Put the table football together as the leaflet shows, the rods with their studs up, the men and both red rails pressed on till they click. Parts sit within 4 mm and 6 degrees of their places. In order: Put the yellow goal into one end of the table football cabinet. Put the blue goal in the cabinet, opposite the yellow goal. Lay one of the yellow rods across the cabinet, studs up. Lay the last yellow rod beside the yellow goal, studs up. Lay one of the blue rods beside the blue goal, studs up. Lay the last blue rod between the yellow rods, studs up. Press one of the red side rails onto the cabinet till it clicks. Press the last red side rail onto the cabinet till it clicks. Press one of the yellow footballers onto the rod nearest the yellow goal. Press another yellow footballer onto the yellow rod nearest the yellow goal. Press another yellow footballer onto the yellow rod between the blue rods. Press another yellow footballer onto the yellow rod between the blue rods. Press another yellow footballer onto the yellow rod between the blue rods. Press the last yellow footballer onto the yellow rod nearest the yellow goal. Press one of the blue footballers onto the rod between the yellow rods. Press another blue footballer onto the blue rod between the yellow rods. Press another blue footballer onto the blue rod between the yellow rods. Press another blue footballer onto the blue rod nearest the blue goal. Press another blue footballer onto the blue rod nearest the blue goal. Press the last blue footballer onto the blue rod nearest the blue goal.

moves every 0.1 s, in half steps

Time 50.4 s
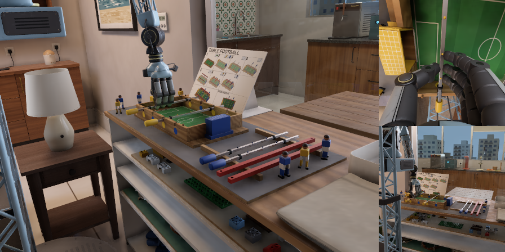C519 R461587581504600494555493417002t500485676i530510678m500511678r470510678e423405584

hold
R497502497
hold
hold
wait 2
R497504497
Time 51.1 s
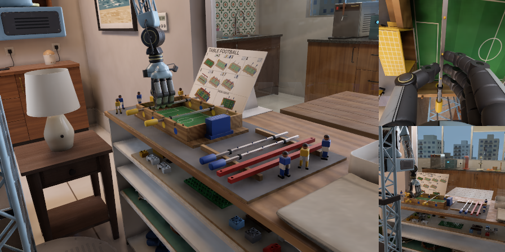C519 R461587581504600494555493417002t500485676i530510678m500511678r470510678e423405584

hold
Rr500482491
hold
R497502497
Rt500520491i500487494m500491496r500487494
Rt500507497i500495498m500497498r500495498
